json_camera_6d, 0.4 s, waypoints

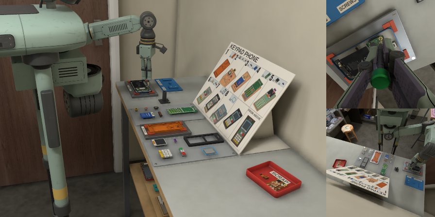R -71 -148 1469, -3 91 42, -22 41 -89, 6. Base. Camera 1420, 3 -91 -42
{"arm": {"position": [-0.071, -0.148, 1.469], "rotation": [0.975, 0.121, -0.186, -0.220, 0.407, -0.887], "gripper": 0.006}, "base": [0.000, 0.000, 0.000]}

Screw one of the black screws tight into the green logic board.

{"arm": {"position": [-0.068, -0.147, 1.475], "rotation": [0.375, 0.407, -0.833, -0.926, 0.126, -0.355], "gripper": 0.000}, "base": [0.000, 0.000, 0.000]}
